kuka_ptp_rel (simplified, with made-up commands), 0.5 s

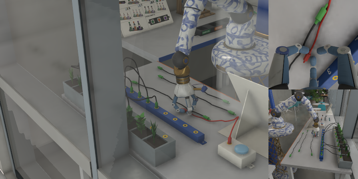R joints -5 52 7 99 9 29 -2, 526 129 6, -1 17 -98, 100 6 0, 23, tips 0 -21 131, 17 10 130, -16 9 130. Torso joints 576. Base. Camera 1644 1354 1013, -50 -73 -47, -81 59 -5

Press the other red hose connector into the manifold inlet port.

PTP_REL {A1 -0.05, A2 1.31, A3 0.00, A4 -0.39, A5 -0.01, A6 -0.86, A7 -0.13}
GRIP(17.0)
SET_thumb({thumb_x 0.0, thumb_y 4.3, thumb_z 0.2})
SET_index({index_x -4.7, index_y -3.1, index_z 0.0})
SET_middle({middle_x 4.0, middle_y -2.7, middle_z 0.3})
